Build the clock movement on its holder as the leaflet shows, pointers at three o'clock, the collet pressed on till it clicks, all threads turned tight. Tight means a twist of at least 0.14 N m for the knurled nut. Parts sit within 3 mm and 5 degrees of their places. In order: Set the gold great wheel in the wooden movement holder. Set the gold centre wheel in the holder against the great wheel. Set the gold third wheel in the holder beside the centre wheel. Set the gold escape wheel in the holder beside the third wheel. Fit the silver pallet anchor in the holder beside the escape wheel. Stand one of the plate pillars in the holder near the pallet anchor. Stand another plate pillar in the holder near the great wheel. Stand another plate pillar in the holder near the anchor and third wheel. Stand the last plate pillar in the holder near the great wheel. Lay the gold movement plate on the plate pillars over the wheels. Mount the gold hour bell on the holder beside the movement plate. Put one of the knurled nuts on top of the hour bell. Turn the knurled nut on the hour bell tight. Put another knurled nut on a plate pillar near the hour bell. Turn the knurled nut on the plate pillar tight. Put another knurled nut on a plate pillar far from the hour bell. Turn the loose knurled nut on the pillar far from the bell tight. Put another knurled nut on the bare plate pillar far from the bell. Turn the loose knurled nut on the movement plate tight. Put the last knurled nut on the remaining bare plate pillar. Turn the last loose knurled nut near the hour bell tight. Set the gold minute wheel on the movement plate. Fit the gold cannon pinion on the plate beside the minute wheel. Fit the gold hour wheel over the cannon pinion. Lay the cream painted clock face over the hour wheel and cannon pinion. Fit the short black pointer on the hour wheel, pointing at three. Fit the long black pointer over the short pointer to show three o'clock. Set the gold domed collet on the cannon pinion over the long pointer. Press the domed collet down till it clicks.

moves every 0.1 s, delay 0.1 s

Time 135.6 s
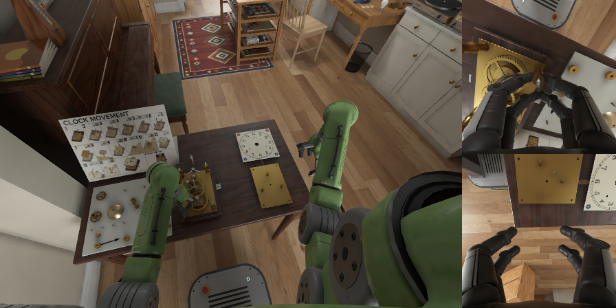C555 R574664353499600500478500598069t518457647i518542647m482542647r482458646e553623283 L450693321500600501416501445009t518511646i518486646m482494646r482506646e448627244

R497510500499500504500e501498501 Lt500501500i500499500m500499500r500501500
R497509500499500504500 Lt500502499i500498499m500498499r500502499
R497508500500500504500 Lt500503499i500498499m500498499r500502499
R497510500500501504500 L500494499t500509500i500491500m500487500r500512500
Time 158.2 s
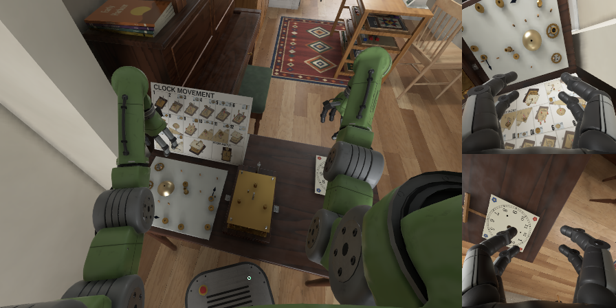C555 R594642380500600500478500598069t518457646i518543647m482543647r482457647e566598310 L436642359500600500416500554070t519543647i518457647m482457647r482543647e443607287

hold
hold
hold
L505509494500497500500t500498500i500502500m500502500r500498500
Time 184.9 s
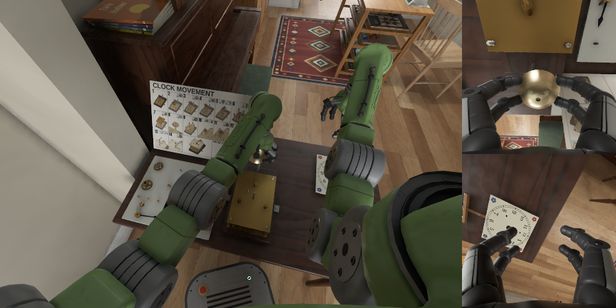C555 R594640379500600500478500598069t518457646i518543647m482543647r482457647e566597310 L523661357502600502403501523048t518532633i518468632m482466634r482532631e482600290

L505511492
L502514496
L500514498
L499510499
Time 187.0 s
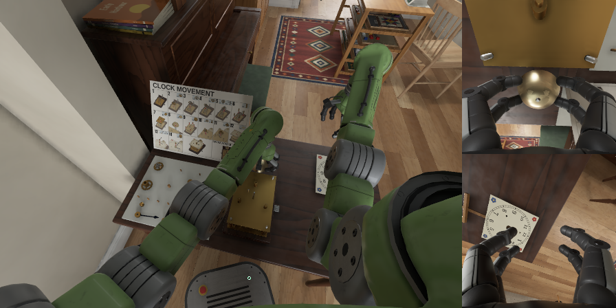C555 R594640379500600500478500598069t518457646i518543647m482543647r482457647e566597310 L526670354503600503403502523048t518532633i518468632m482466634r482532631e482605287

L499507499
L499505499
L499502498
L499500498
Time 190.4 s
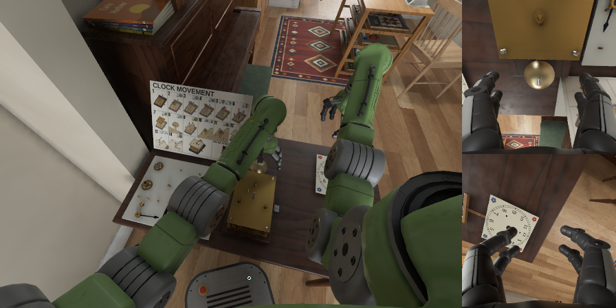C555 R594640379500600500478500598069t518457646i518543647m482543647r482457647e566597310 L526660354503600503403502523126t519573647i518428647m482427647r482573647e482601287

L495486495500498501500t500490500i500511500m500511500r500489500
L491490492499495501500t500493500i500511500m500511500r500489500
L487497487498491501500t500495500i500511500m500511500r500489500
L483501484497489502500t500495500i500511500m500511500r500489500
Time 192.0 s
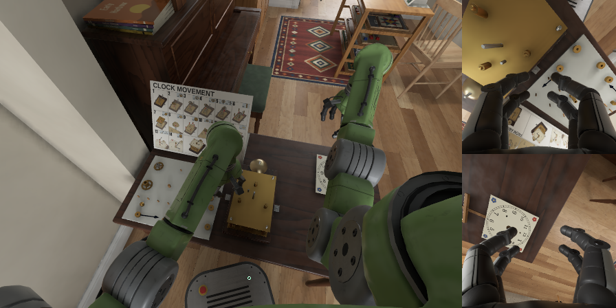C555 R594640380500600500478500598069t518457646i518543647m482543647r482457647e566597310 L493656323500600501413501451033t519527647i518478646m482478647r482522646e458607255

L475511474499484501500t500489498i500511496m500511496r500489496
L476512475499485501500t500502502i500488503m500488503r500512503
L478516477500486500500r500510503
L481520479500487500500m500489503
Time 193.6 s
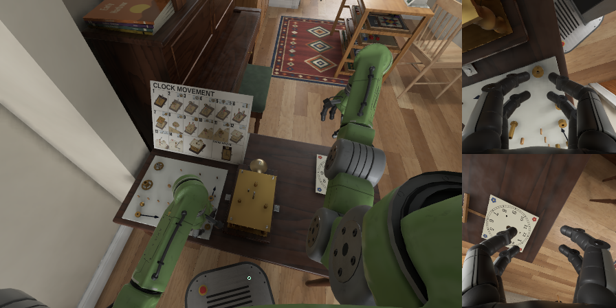C555 R594640380500600500478500598069t518457646i518543647m482543647r482457647e566597310 L473681302500600500445500416029t519522646i518478647m482478646r482522646e446620230

L502510500
L501512500
L500509500
L499505499
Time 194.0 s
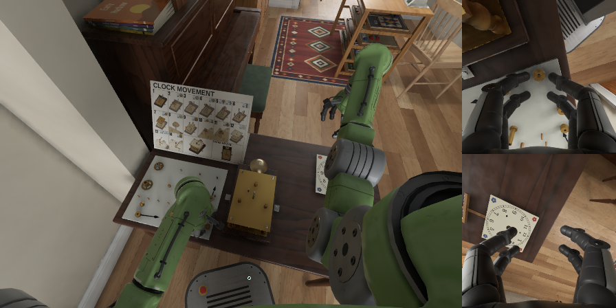C555 R594640380500600500478500598069t518457646i518543647m482543647r482457647e566597310 L474684303500600500445500416029t519522646i518478647m482478646r482522646e446621230

hold
hold
hold
L500500499t500495500i500505500m500505500r500495500
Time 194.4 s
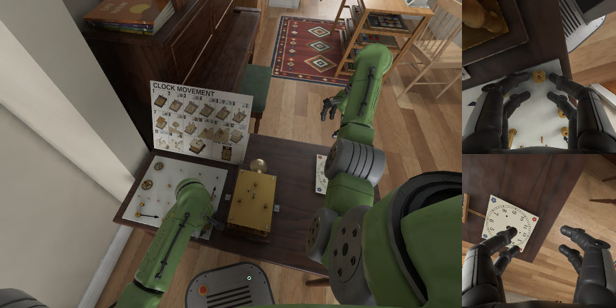C555 R594640380500600500478500598069t518457646i518543647m482543647r482457647e566597310 L474686302500600500445500416029t519522646i518478647m482478646r482522646e446621230

hold
Lt500495500i500505500r500495500
Lt500497499i500505499m500504499r500496499
Lt500487495i500520492m500519492r500481492
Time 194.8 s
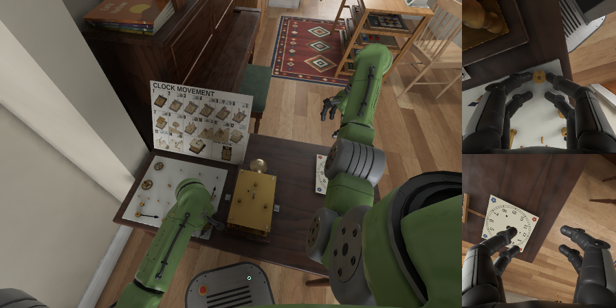C555 R594640380500600500478500598069t518457646i518543647m482543647r482457647e566597310 L474686302500600500445500416019t519517647i518482647m482482646r482517646e446621230

Lt500477489i500533482m500532483r500468483
L500495499t500474487i500536479m500531482r500469482
L500487499t500477489i500532483m500520489r500480489
L499480499t500481491i500527487m500515493r500485493e500498501
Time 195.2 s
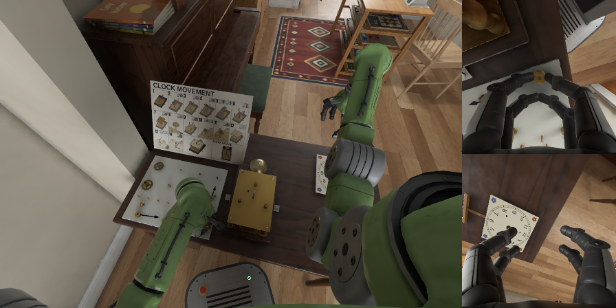C555 R594640380500600500478500598069t518457646i518543647m482543647r482457647e566597310 L474684302500600500445500417014t519515646i518485646m482495641r482505641e446621230

L499477499t500484493i500523490m500511495r500489495e501500502
Re500499501 L503477503500496500500t500487495i500519492m500508497r500492497e503502508
L511478511500491500500t500489496i500516494m500505498r500495498e507497518
L518476519500486500500t500491497i500513495m500503499r500497499e511494527
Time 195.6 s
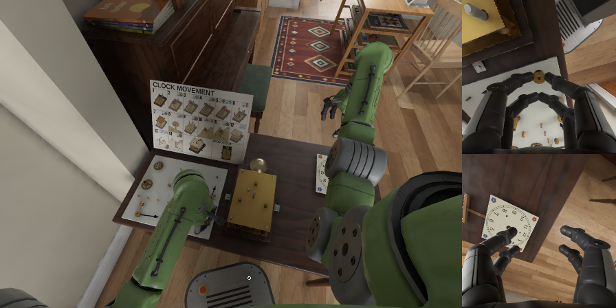C555 R594639380500600500478500598069t518457646i518543647m482543647r482457647e566596311 L475674304500600501449500414015t519515646i518485646m482494642r482506643e446620231

L522473524499482500500t500492497i500510496m500500501r500500501e515493533
L523472526500480500500t500494498i500507498m500498501r500502501e517493535
L524472526500480499500t500495498i500505498m500496501r500504501e518491535
L526477527500479499500t500497499i500505499m500495501r500505501e519489535
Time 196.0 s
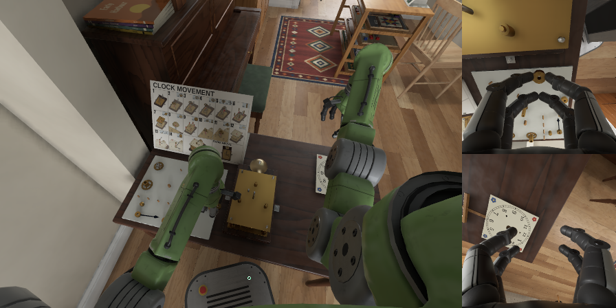C555 R594640380500600500478500598069t518457646i518543647m482543647r482457647e566596310 L485663314499600500473500404016t519516646i518484646m482492644r482507644e452618244

L528485529501478500500i500504499r500505501e520489536
L529490530501477500500t500496499i500506499m500499501r500501501e521487535
L530492531501476499500t500493497i500511496m500504498r500495498
L531493531501476499500t500491497i500513495m500507497r500492497
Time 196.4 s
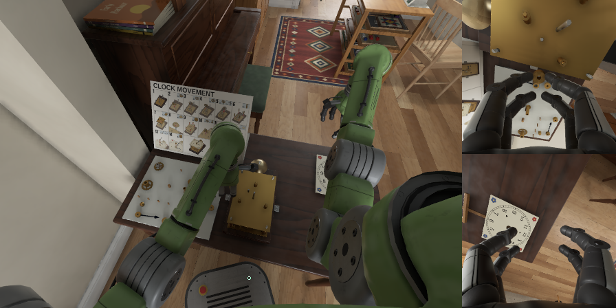C555 R594641380500600500478500598069t518457646i518543647m482543647r482457647e566597310 L497658328499600499506499400017t519516646i518483647m482488645r482511645e461613259

L531495530501476499500t500493497i500511495m500504498r500496498
L531495531501476499500t500494498i500510496m500500501r500500501
L531497531501476499500t500495498i500508497m500498501r500502501
L528497527502479500500i500507498m500498501r500502501
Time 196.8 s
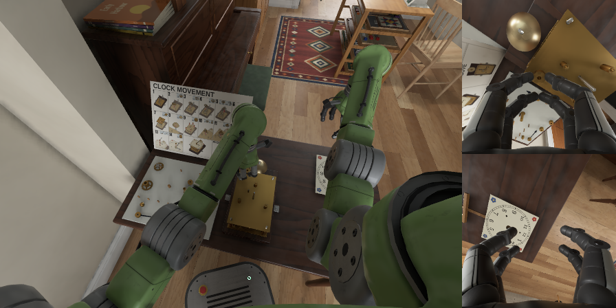C555 R594641380500600500478500598069t518457646i518543647m482543647r482457647e566597310 L511656341499600499541499409016t519516646i518484646m482492644r482507644e471605274

L522498522502483500500t500496499i500506499m500498501r500503501
L514502514502489499500m500498501e511497514
Re501500502 L506510505502495499500i500506498e504508505
L500511500t500496499i500505498m500498501r500502501
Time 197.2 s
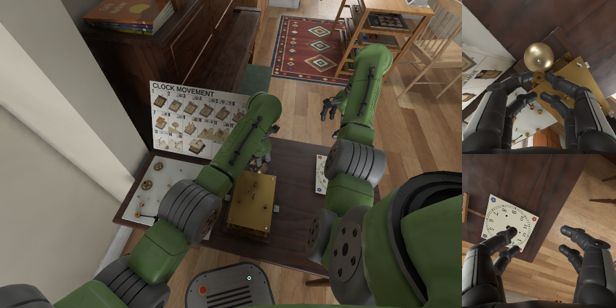C555 R594640379500600500478500598069t518457646i518543647m482543647r482457647e566596309 L519655350499600499560500420017t519516647i518484647m482490645r482510645e479598284

L499505499501500499500t500497499i500504498m500497501r500503501
Lt500498499i500503499m500497501
Lm500497501r500503501
Li500503499
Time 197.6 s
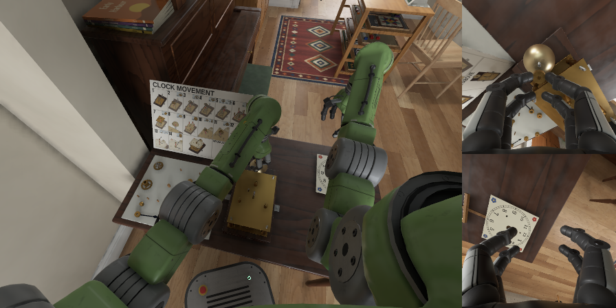C555 R594640379500600500478500598069t518457646i518543647m482543647r482457647e566595310 L520657350500600500560500420017t519516647i518483647m482487646r482513646e479600284

Lt500495498i500506498m500502499r500498499
L500499499t500493498i500510497m500506498r500494498
L504499502i500511496m500507497r500493497
L509499506t500493498i500512496m500506498r500494498
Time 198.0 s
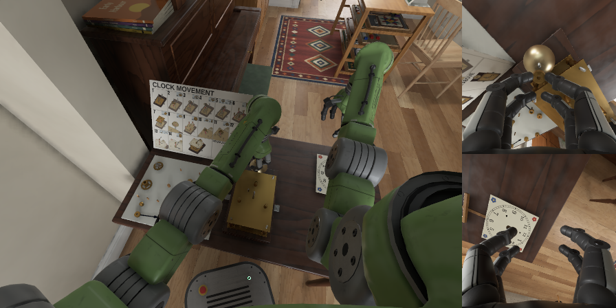C555 R594640379500600500478500598069t518457646i518543647m482543647r482457647e566595310 L520658350500600500560500420016t519516646i518484647m482490645r482510645e479600284

L507500504t500494498i500509497m500501500r500499500
L502501501t500496498i500506498m500497501r500503501
L499501499i500505498m500496501r500504501
L498501498t500497499i500504499m500495502r500505502
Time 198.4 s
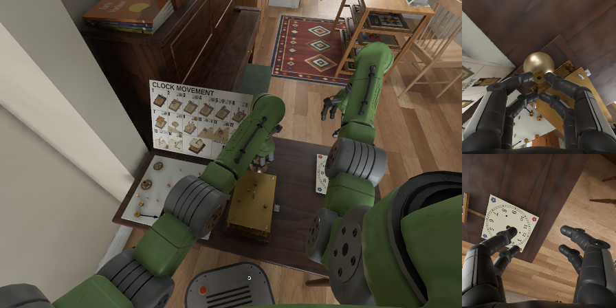C555 R594640379500600500478500598069t518457646i518543647m482543647r482457647e566595309 L522658352500600500560500420016t519516647i518484647m482491644r482509644e481598286

L499502498i500503499r500504501
L499502498t500495498i500508497m500501499r500499499
L499502499
L499503499
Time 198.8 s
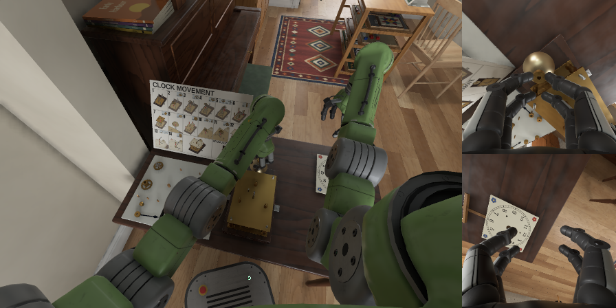C555 R594640379500600500478500598069t518457646i518543647m482543647r482457647e566595310 L522659352500600500560500420016t519516646i518484647m482488645r482511645e481599287

Lt500492497i500511496m500505498r500495498
Lt500489496i500516494m500509497r500491497
Lt500488496i500517494m500509497r500491497
Lt500489496i500516494m500505498r500494498
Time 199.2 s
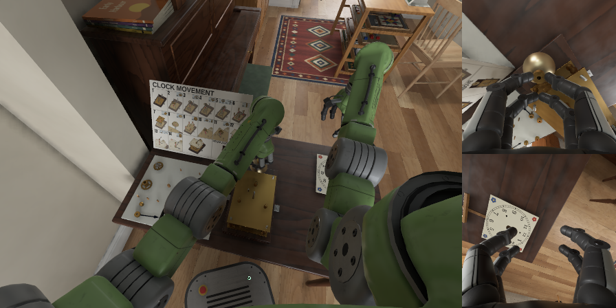C555 R594640379500600500478500598069t518457646i518543647m482543647r482457647e566595310 L522660352500600500560500420015t519515646i518484646m482493643r482506643e481600286

Lt500493497i500511496m500500501r500500501
L499502499t500495498i500508497m500498501r500503501
L499504499t500496498i500506498m500496501r500504501
L499505498t500496499i500505498m500496501r500504501
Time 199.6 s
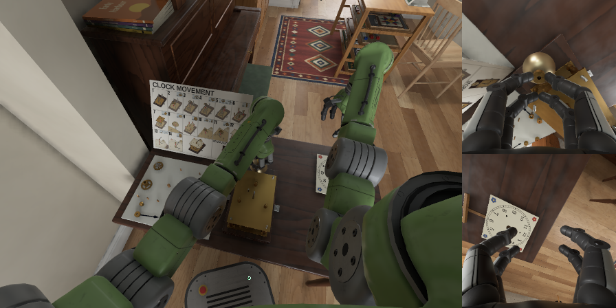C555 R594640379500600500478500598069t518457646i518543647m482543647r482457647e566595310 L522661352500600500560500420016t519516646i518484647m482492644r482508644e481600286

L499504499500504500500t500497499i500504499m500496501r500504501
L498502502500523500500t500496499i500506499m500499501r500501501
L496501505500544500500t500495499i500508498m500501500r500499500
L497500506500554500500t500493498i500510497m500504499r500496499
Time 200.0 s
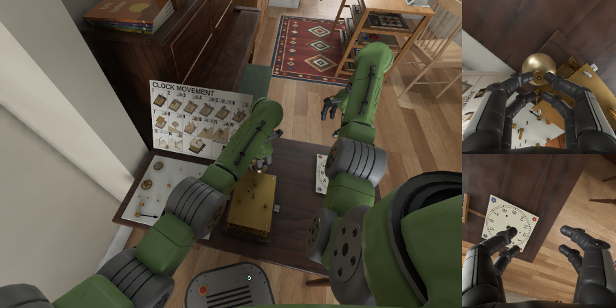C555 R594640380500600500478500598069t518457646i518543647m482543647r482457647e566595310 L522662353500600500540500408017t519516646i518483647m482489645r482511645e481601287

L498500507500556500500t500494498i500508497m500502499r500498499
L500501507500556500500t500496498i500506498m500499500r500501500
L502500506501556500500t500497499i500505498m500497501r500503501
L504500505501555500500i500504499m500496501r500504501
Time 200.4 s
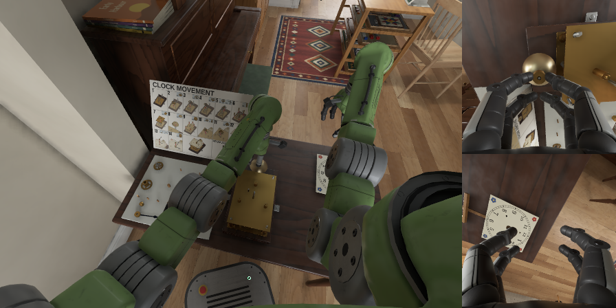C555 R594640380500600500478500598069t518457646i518543647m482543647r482457647e566595310 L522662357500600500459500409016t519516646i518484647m482490644r482510644e482602290

L505500505500555500500
L506500503500556500500i500505498m500499500r500501500
L507500502500556500500t500495498i500507497m500502499r500497499
L508500500501556500500t499493498i500509497m500505499r500495499
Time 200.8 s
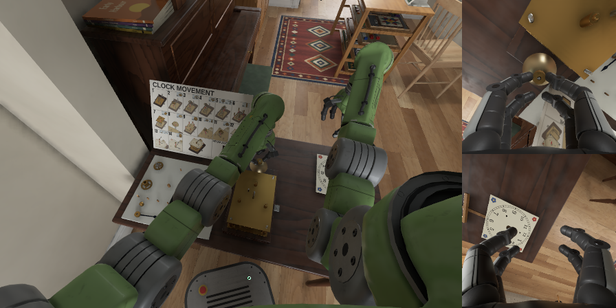C555 R594640379500600500478500598069t518457646i518543647m482543647r482457647e566595310 L525662359500600500405500469017t519516647i518483647m482487645r482513645e484602293

L508499498501556500500t499492497i500511497m500506498r500494498
L507499496500556500500m500505498r500495498
L507499495500556500500t500493498i500509498m500501500r500499500
L506499494500556499500t500495498i500507498m500498501r500502501
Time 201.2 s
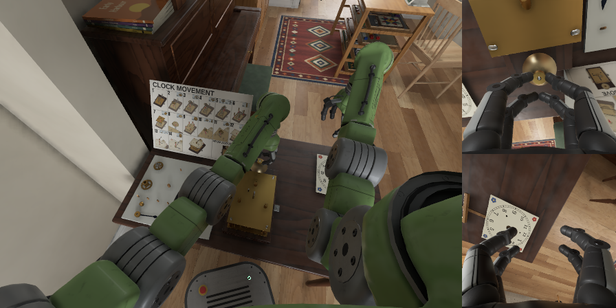C555 R594640379500600500478500598069t518457646i518543647m482543647r482457647e566595310 L528662359500600499413500550016t518516646i518484647m482493643r482507643e486602294

L505499492500556499500t500496499i500505499m500496502r500504502
L503500491501556500500i500504499m500496502r500504502
L502500490501556500500t500497499m500496501r500504501
L500500490500555500500i500503499m500497501
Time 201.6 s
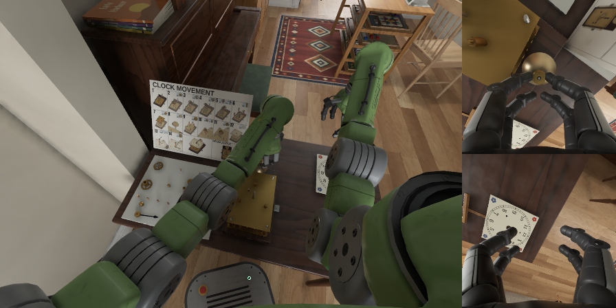C555 R594640379500600500478500598069t518457646i518543647m482543647r482457647e566595310 L530662356500600500479500598017t518516647i518483647m482489645r482511646e487605292

L498500490500555500500r500503500
L496499491500556500500t500497499m500498500
L495499491500556500500t500498499i500502499
L493500492500556500500i500503499m500499500
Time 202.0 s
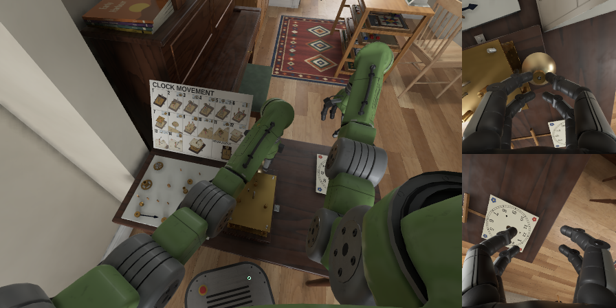C555 R594640379500600500478500598069t518457646i518543647m482543647r482457647e566595310 L530662352500600500559500581017t519516647i518483647m482486646r482514646e486610289

L493500494500552500500t500495498i500506498m500503499r500497499
L495499496500532500500t500492497i500511496m500508497r500492497
L497499498500511500500t500489496i500516494m500512495r500488495
Li500516494
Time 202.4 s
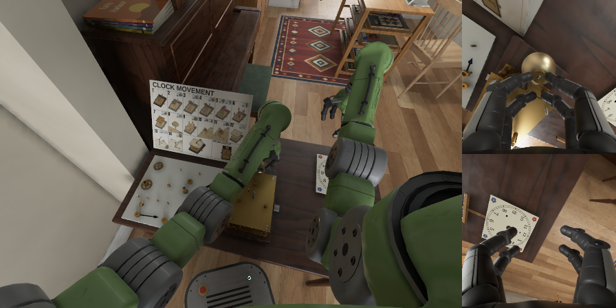C555 R594640379500600500478500598069t518457646i518543647m482543647r482457647e566595310 L528662351500600500594500534016t519516646i518484647m482491644r482509644e484613287

Li500514495m500504499r500496499
Lt500494498i500509497m500501500r500499500
L499499499500500500500t500498499i500503499
L499498499t500501500i500499500m500500499r500500499
Lt500501500i500499500m500499500r500501500
L500499499500496500500t500502500i500498500m500498500r500502500
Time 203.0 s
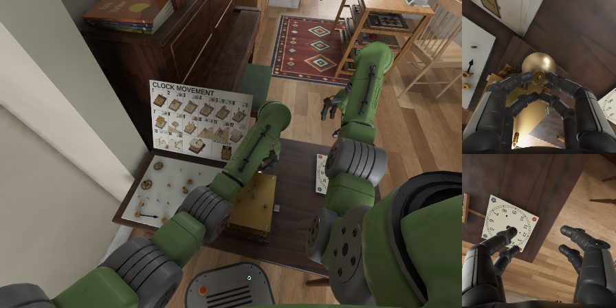C555 R594640379500600500478500598069t518457646i518543647m482543647r482457647e566595310 L527662351500600500594500534019t519517647i518482647m482493643r482507643e484613288

L502499500500476500500t500502500i500498500m500497500r500503500
L505498502500456500500t500504500i500496500m500493501r500507501
L506498504500446500500m500490502r500510502
L505499506500444500500m500491503r500509503
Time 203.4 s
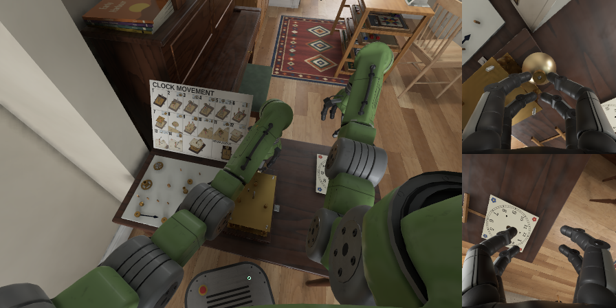C555 R594640379500600500478500598069t518457646i518543647m482543647r482457647e566595310 L529662352500600500571500571025t519521647i518479647m482488644r482512644e485611288

L502499506500444500500m500493502r500507502
L500498507501444500500
L499499507501443500500m500497501r500503501
L498499507500443499500
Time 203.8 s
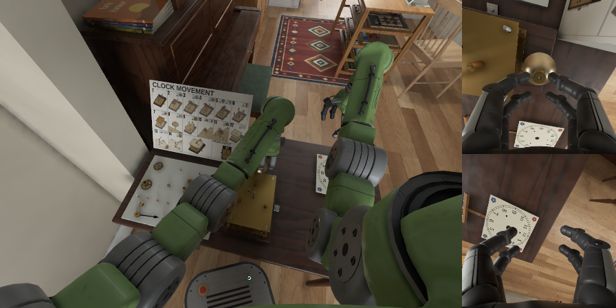C555 R594640379500600500478500598069t518457646i518543647m482543647r482457647e566595309 L530662355499600500494500600028t519522647i518478647m482480646r482520646e487605291

L496499506500443499500
L494499505500444500500e499493504
L493498504500444500500e498496505
L492499503500444500500
